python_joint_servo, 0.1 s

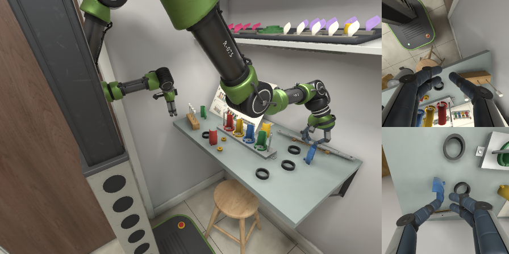R joints 1 28 56 -34 -73 -91, 669 -275 973, 12 12 -99, -18 98 9, 14, tips 0 -16 145, 12 15 146, -12 15 146. L joints -9 -39 133 -41 -77 -103, 271 268 1035, 10 3 -99, 45 89 7, 13, tips 0 15 146, 12 -15 147, -12 -14 147. Torso joints 842. Base. Camera -102 -568 1484, 42 74 -52, 84 -53 -8
right.servo_j([0.021, 0.491, 0.983, -0.596, -1.266, -1.594])
right.gripper.move(0.014)
right.move_thumb(0.000, -0.016, 0.145)
right.move_index(0.012, 0.015, 0.146)
right.move_middle(-0.012, 0.015, 0.146)
left.servo_j([-0.161, -0.681, 2.316, -0.723, -1.350, -1.796])
left.gripper.move(0.013)
left.move_thumb(0.000, 0.015, 0.146)
left.move_index(0.012, -0.015, 0.147)
left.move_middle(-0.012, -0.014, 0.147)
torso.move(0.842)
base.move(0.000, 0.000, 0.000)

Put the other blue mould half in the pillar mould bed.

right.servo_j([0.025, 0.513, 0.873, -0.613, -1.191, -1.545])
right.move_index(0.012, 0.014, 0.146)
right.move_middle(-0.012, 0.014, 0.146)
left.gripper.move(0.012)
